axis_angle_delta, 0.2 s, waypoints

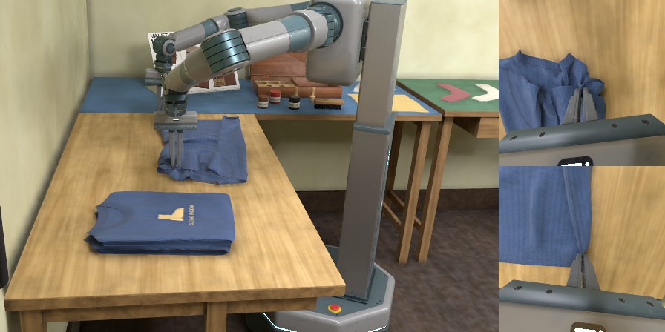R 700 28 47, 6 3 -100, 89 45 6, 4. L 439 446 27, 0 0 -100, 90 45 0, 6. Base. Camera -289 2004 710, 28 -89 -37, -95 -32 5

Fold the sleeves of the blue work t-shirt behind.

right gripper: 0.6
left position: 0.1 0.1 0.5; gripper: 0.6
base: 0.0 0.0 0.0
